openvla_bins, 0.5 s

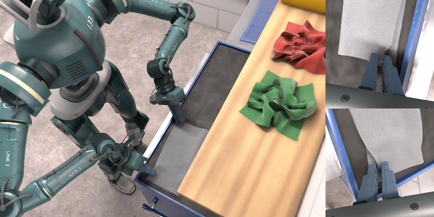R -41 212 1051, 64 49 58, 66 3 -75, 8. L 63 39 1140, 38 85 37, -65 -4 76, 9. Base. Camera 1417, -12 -50 -86

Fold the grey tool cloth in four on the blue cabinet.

122 123 123 128 128 128 45 124 122 124 129 127 130 46 128 128 128
